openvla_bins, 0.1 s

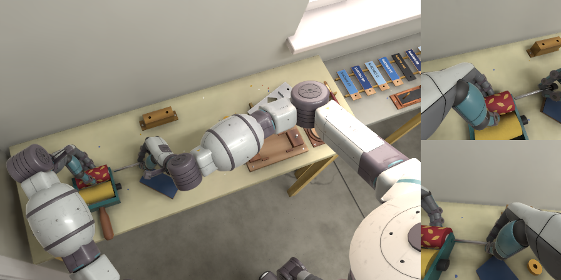R -226 72 1258, -53 41 75, -17 -91 38, 0, tips 22 48 153, 26 69 155, 9 56 78. L -387 108 1216, 48 57 67, 34 58 -74, 44, tips 21 -25 153, 30 -88 154, 6 -91 154. Base. Camera 1237, 8 -40 -91

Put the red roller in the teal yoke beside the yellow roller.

128 128 128 128 128 128 1 128 128 128 128 128 128 128 128 128 128 129 130 128 128 128 62 129 128 128 128 128 128 128 128 128 128 128 128
